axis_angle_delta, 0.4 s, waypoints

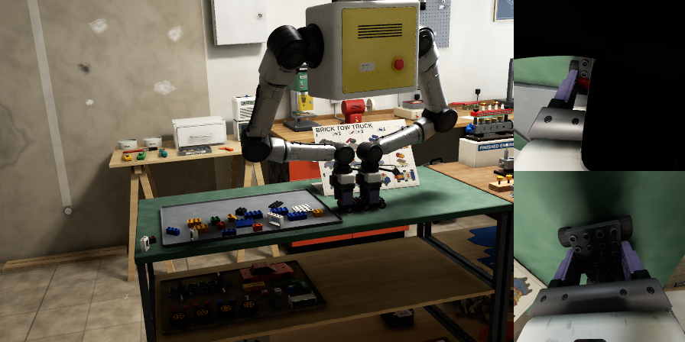R 147 -139 857, 0 0 -100, -98 19 0, 63. L 167 -36 865, 0 0 -100, -98 19 0, 63. Camera -1247 892 1436, 89 -37 -26, -40 -92 -6

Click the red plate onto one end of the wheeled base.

right position: 0.0 0.0 0.0; rotation: -0.02 -0.17 0.98 0.3; gripper: 7.8
left position: 0.0 0.0 0.0; rotation: -0.22 -0.64 0.74 0.4; gripper: 7.8
